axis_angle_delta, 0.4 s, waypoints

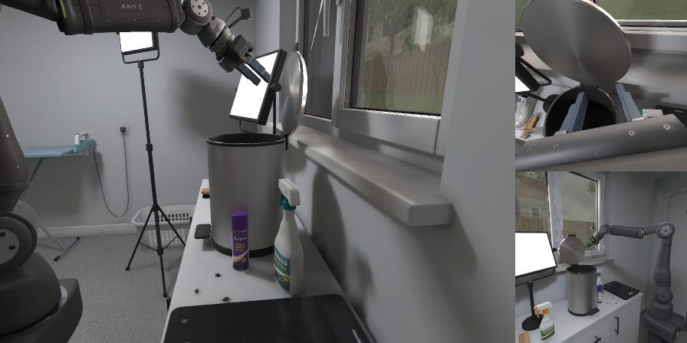R 557 257 1316, 74 24 -63, 37 -93 8, 50. Camera 456 -556 1268, 11 96 -25, 99 -11 -1

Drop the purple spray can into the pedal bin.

position: -4.5 -4.7 -5.8; rotation: -0.31 0.45 0.83 17.6; gripper: 8.8
